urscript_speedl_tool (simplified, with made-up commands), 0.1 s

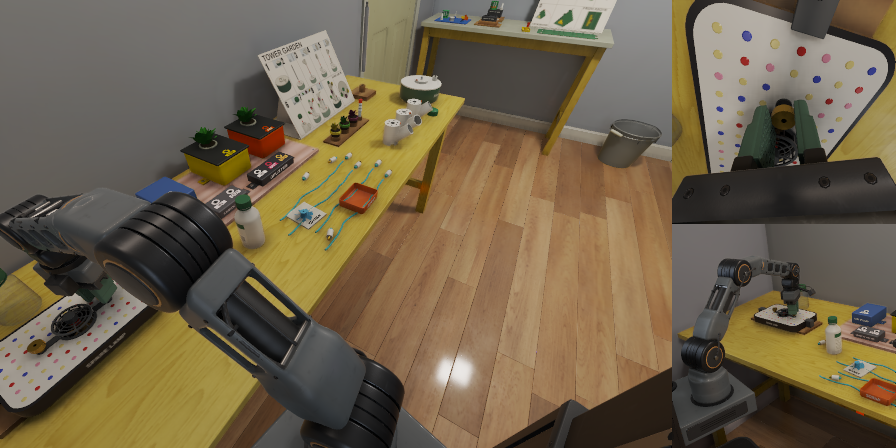R -473 517 346, 0 100 1, 100 1 -10, 22. Base. Camera 588, 0 69 72, 100 0 0

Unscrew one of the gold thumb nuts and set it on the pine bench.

speedl(in_tool([-0.001, 0.001, -0.006, 0.03, 0.00, -2.25]), a=5)
rq_move(206)
set_base([0.000, 0.000, 0.00])
